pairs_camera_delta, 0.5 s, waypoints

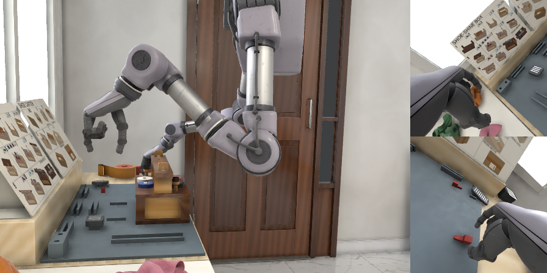R -231 164 1812, -3 99 11, -100 -4 8, 27, tips 15 18 124, 23 75 126, 5 44 75, -11 40 66, -27 38 59. L -235 25 970, -3 99 12, 100 4 -9, 38, tips 15 -10 124, 24 -82 125, 5 -44 74, -11 -40 66, -27 -38 59. Base. Camera 438, 2 -99 -12

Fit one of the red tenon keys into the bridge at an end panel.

R: position x=+0 y=+2 z=+0 grip=-7 thumb thumb_x=+0 thumb_y=+6 thumb_z=+0 index index_x=-1 index_y=-7 index_z=-1 middle middle_x=+0 middle_y=+0 middle_z=-1 ring ring_x=+0 ring_y=+0 ring_z=+1 little little_x=+0 little_y=-1 little_z=+0 | L: grip=+1 thumb thumb_x=-1 thumb_y=+0 thumb_z=+0 index index_x=+0 index_y=+0 index_z=+0 middle middle_x=+0 middle_y=+0 middle_z=+0 ring ring_x=+0 ring_y=+0 ring_z=-1 little little_x=+0 little_y=+0 little_z=+0 | base forward=+0 left=+0 turn_left=+0.0
